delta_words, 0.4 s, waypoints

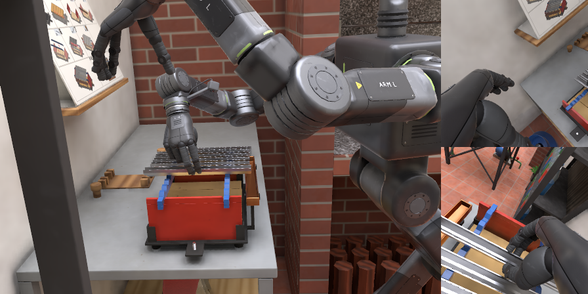R -79 373 983, 20 98 5, -4 6 -100, 16, tips 16 29 124, 23 60 125, 6 60 125, -10 42 56, -22 42 51. L -149 96 753, 9 98 18, 95 -3 -30, 96, tips 15 12 123, 21 -106 124, 4 -106 125, -13 -107 122, -28 -104 102. Base. Camera 1364, -1 31 95, 100 5 0

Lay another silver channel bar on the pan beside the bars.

R left 1 down 13 away 1 tipaway 1 ccw 1 close 15t502529489i498486494m499486494r500500500l501499501 B500500500
